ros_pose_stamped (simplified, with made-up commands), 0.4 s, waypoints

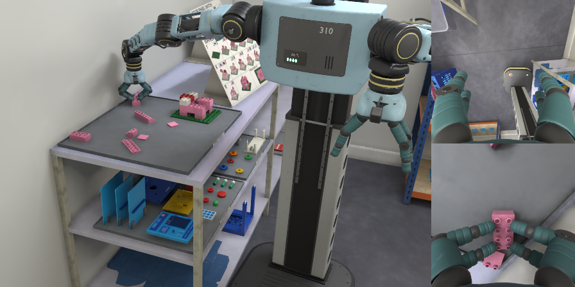R -97 -750 20, 1 0 -100, 64 -77 1, 19, tips 19 -18 109, 19 17 109, -19 18 109, -19 -18 109. L 505 236 310, 0 0 -100, 0 -100 0, 112, tips 19 66 131, 19 -66 131, -19 -66 131, -19 66 131. Base. Camera 1350 304 728, -80 -38 -45, -44 90 2
right_pose: {position: {x: -0.0966, y: -0.7499, z: 0.0198}, orientation: {x: 0.941, y: 0.339, z: 0.002, w: 0.002}}
right_gripper: {position: 0.0190}
right_thumb: {thumb_x: 0.0186, thumb_y: -0.0178, thumb_z: 0.1089}
right_index: {index_x: 0.0186, index_y: 0.0174, index_z: 0.1091}
right_middle: {middle_x: -0.0186, middle_y: 0.0178, middle_z: 0.1090}
right_ring: {ring_x: -0.0186, ring_y: -0.0179, ring_z: 0.1093}
left_pose: {position: {x: 0.5048, y: 0.2358, z: 0.3099}, orientation: {x: 1.000, y: 0.001, z: -0.001, w: 0.000}}
left_gripper: {position: 0.1117}
left_thumb: {thumb_x: 0.0186, thumb_y: 0.0661, thumb_z: 0.1310}
left_index: {index_x: 0.0186, index_y: -0.0661, index_z: 0.1310}
left_middle: {middle_x: -0.0186, middle_y: -0.0661, middle_z: 0.1310}
left_ring: {ring_x: -0.0186, ring_y: 0.0661, ring_z: 0.1310}
base: {forward: 0.0000, left: 0.0000, turn_left: 0.000}

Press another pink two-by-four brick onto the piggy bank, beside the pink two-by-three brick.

right_pose: {position: {x: -0.0960, y: -0.7496, z: 0.0193}, orientation: {x: 0.941, y: 0.339, z: 0.002, w: 0.001}}
right_gripper: {position: 0.0135}
right_thumb: {thumb_x: 0.0186, thumb_y: -0.0128, thumb_z: 0.1089}
right_index: {index_x: 0.0186, index_y: 0.0124, index_z: 0.1090}
right_middle: {middle_x: -0.0186, middle_y: 0.0128, middle_z: 0.1090}
right_ring: {ring_x: -0.0186, ring_y: -0.0128, ring_z: 0.1093}
left_pose: {position: {x: 0.5049, y: 0.2355, z: 0.3104}, orientation: {x: 1.000, y: 0.001, z: -0.001, w: 0.000}}
base: {forward: -0.0001, left: 0.0000, turn_left: 0.000}
